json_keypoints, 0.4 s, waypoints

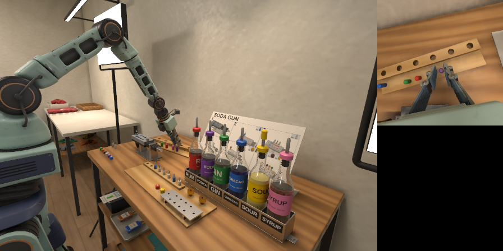R 674 97 66, 49 8 -87, 14 -99 -1, 22. Base. Camera 63 -734 422, 63 74 -24, 77 -64 1
{"arm": {"points": [614.7, 87.4, 170.1, 671.0, 117.8, 66.4, 677.0, 75.7, 66.0]}, "base": [0.0, 0.0, 0.000]}

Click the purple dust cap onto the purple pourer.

{"arm": {"points": [615.2, 87.8, 140.2, 671.7, 118.0, 36.6, 677.7, 76.5, 36.2]}, "base": [0.1, -0.1, 0.000]}
